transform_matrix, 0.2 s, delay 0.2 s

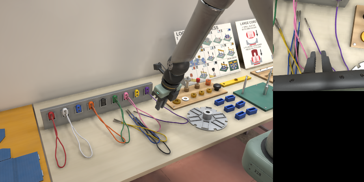R 204 -444 78, 8 -33 -94, -98 -22 0, 13. Camera 663 232 606, -40 -77 -49, -89 46 0
matrix: 0.209 -0.975 0.075 0.204 -0.916 -0.222 -0.333 -0.444 0.341 0.000 -0.940 0.078; gripper: 0.013

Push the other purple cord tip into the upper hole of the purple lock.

matrix: 0.434 -0.879 0.198 0.213 -0.800 -0.477 -0.363 -0.462 0.414 -0.001 -0.910 0.088
